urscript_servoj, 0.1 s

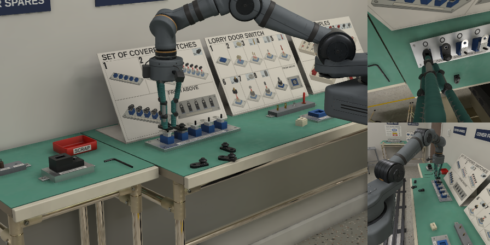R joints -54 8 57 56 -22 80 -6, 494 477 74, 0 1 -100, 48 -87 -1, 21. Torso joints 720. Base. Camera -892 1603 601, 73 -63 -28, -66 -75 -2
servoj([-0.9377, 0.1431, 0.9871, 0.9749, -0.3890, 1.3906, -0.1085])
rq_move(214)
set_torso([0.720])
set_base([0.000, 0.000, 0.0000])

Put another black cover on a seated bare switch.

servoj([-0.9393, 0.1453, 0.9960, 0.9808, -0.3817, 1.3716, -0.1030])
rq_move(255)
set_base([0.000, 0.000, -0.0001])
